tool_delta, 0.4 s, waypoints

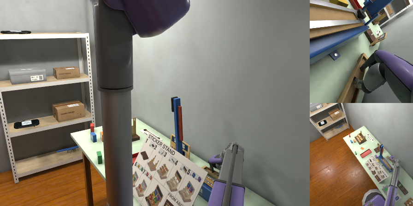R 343 770 1118, 17 97 15, -66 0 75, 8, tips 15 26 122, 15 65 123, 6 34 82, -8 30 74, -17 31 66. Base. Camera 797, 0 31 95, 100 -1 0

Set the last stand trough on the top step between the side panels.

R496499482500500500492t502525491i504475492m501498494r500498494l501499494 B500500500
